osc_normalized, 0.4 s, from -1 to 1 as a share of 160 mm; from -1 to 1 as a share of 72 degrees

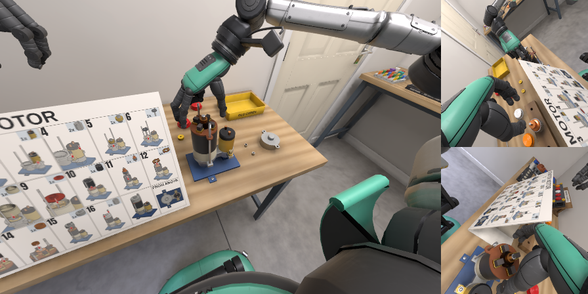R 425 -121 198, 0 -1 -100, 0 100 -1, 90, tips 15 -6 124, 24 99 125, 6 99 125, -10 40 66, -21 39 60. L 495 163 327, 1 1 -100, -1 100 1, 36, tips 15 -21 124, 24 -73 125, 6 -72 125, -10 -40 66, -22 -39 59. Base. Camera 136 -33 423, 60 -30 -74, -39 -92 5

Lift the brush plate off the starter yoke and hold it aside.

[0.000, 0.000, -0.116, 0.000, 0.000, 0.000, -0.87, 0.000, 0.000, 0.000, 0.000, 0.000, 0.000, 0.000, 0.000, 0.000, 0.000, 0.000, 0.000, 0.000, 0.000, 0.000, 0.000, 0.000, 0.000, 0.000, 0.000, 0.000, 0.23, 0.000, 0.000, 0.000, 0.000, 0.000, 0.000, 0.000, 0.000, 0.000, 0.000, 0.000, 0.000, 0.000, 0.000, 0.000, 0.000, 0.000, 0.000]
